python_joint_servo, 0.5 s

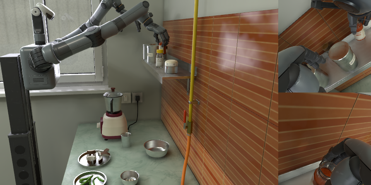R joints 106 28 -51 30 -133 89 -102, 772 -82 661, 30 24 -93, 61 -79 0, 36, tips 17 19 123, 26 70 124, 6 72 125, -14 66 121. L joints 107 55 -57 90 82 -99 57, 600 89 737, 0 0 -100, -100 0 0, 96, tips 17 13 122, 29 -106 124, 6 -107 125, -18 -107 121. Torso joints 855. Camera 333 -1535 756, 19 95 -26, 98 -20 -1
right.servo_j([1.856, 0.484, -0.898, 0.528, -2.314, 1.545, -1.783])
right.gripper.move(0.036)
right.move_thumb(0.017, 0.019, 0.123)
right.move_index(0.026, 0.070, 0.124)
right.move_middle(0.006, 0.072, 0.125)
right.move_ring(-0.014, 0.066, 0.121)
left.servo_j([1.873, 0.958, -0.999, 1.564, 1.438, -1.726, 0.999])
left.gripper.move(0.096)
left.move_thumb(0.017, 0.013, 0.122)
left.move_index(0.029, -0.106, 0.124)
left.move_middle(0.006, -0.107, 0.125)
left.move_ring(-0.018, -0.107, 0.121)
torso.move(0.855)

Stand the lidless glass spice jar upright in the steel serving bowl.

right.servo_j([1.862, 0.502, -0.899, 0.568, -2.305, 1.577, -1.772])
right.gripper.move(0.021)
right.move_thumb(0.019, 0.035, 0.120)
right.move_index(0.025, 0.061, 0.122)
right.move_middle(0.006, 0.064, 0.123)
right.move_ring(-0.014, 0.064, 0.121)
left.servo_j([1.873, 0.961, -0.998, 1.568, 1.439, -1.727, 1.001])
